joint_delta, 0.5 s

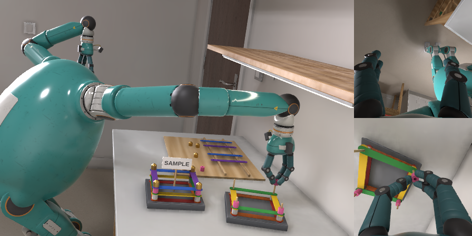R joints 100 105 -78 62 108 -86 -6, 467 -657 94, 6 1 -100, 97 -22 5, 2, tips 0 -10 145, 12 11 146, -12 8 145. L joints 138 128 -68 130 -52 115 -48, 264 390 236, 0 -1 -100, 0 -100 1, 126, tips 0 75 145, 12 -74 147, -12 -74 147. Torso joints 353. Base. Camera -450 -1351 537, 58 78 -25, 82 -57 11

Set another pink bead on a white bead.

R463498486515523549500498t500507497i500492497m500499500 B500500500
